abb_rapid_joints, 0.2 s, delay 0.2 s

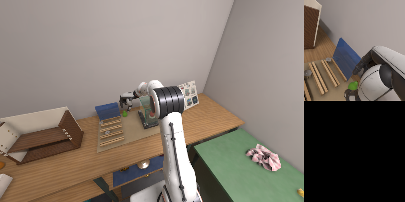R joints 5 28 89 45 49 -87, 754 106 212, 5 25 -97, 82 55 19, 30, tips 21 31 177, 21 102 179, 9 62 105, -14 57 94, -30 55 85. Torso joints 588. Base. Camera 24 126 791, 76 -28 -59, -35 -94 0
MoveAbsJ [4.7,28.3,89.3,44.9,49.3,-86.7], vmax, fine, tool0;
g_MoveTo 30.0;
Set_thumb [21.2,30.7,176.9];
Set_index [21.3,102.3,178.6];
Set_middle [9.0,61.7,105.2];
Set_ring [-13.9,57.0,93.7];
Set_little [-30.5,55.4,84.7];
Set_torso [588.2];
Set_base [0.0,0.0,0.0];

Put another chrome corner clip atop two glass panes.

MoveAbsJ [-1.1,33.4,86.0,41.7,54.0,-97.4], vmax, fine, tool0;
Set_thumb [21.1,30.0,176.9];
Set_index [21.1,101.7,178.6];
Set_middle [8.7,62.3,105.3];
Set_ring [-14.0,57.2,93.8];
Set_little [-29.8,55.8,83.9];
Set_base [0.0,0.1,0.0];
